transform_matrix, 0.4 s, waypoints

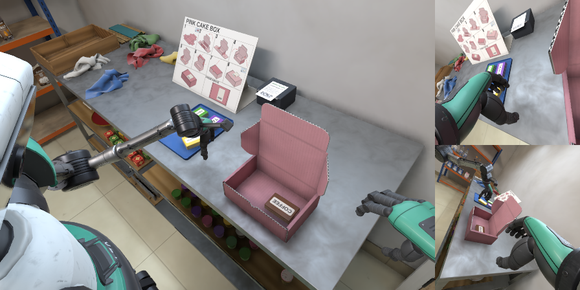R 480 -260 1015, 17 39 -90, 35 83 43, 62, tips 15 8 124, 21 85 125, 4 86 126, -12 86 121, -28 88 110. L 496 232 905, -1 1 -100, -82 -58 0, 64, tips 15 -7 124, 21 -86 125, 4 -86 126, -13 -86 121, -27 -88 109. Base. Camera 136 -258 1510, 45 55 -71, 70 -70 -10
right matrix: -0.921 0.350 0.170 0.480 0.389 0.833 0.393 -0.260 -0.004 0.428 -0.904 1.015; gripper: 0.062; thumb: 0.015 0.008 0.124; index: 0.021 0.085 0.125; middle: 0.004 0.086 0.126; ring: -0.012 0.086 0.121; little: -0.028 0.088 0.110
left matrix: 0.577 -0.817 -0.007 0.496 -0.817 -0.577 0.005 0.232 -0.008 0.003 -1.000 0.905; gripper: 0.064; thumb: 0.015 -0.007 0.124; index: 0.021 -0.086 0.125; middle: 0.004 -0.086 0.126; ring: -0.013 -0.086 0.121; little: -0.027 -0.088 0.109
base: 0.000 0.000 0.000

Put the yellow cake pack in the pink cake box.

right matrix: -0.921 0.350 0.170 0.480 0.389 0.833 0.392 -0.260 -0.004 0.427 -0.904 1.015; gripper: 0.063; index: 0.021 0.086 0.125; little: -0.028 0.087 0.109
left matrix: 0.882 -0.471 -0.006 0.529 -0.471 -0.882 0.012 0.337 -0.011 -0.007 -1.000 0.901; gripper: 0.065; little: -0.027 -0.089 0.109
